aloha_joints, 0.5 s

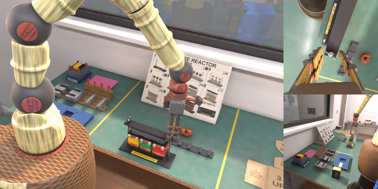R joints 49 6 37 101 -1 36 -162, 348 -370 159, 0 -1 -100, 92 39 -1, 47. Torso joints 260. Base. Camera -445 -601 878, 75 35 -56, 46 -89 6
[0.860, 0.112, 0.637, 1.766, -0.009, 0.621, -2.826, 0.36, 0.260, 0.000, 0.000, 0.000]

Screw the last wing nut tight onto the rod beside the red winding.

[0.865, 0.110, 0.639, 1.768, -0.001, 0.615, -2.695, 0.00, 0.260, 0.000, 0.000, 0.000]
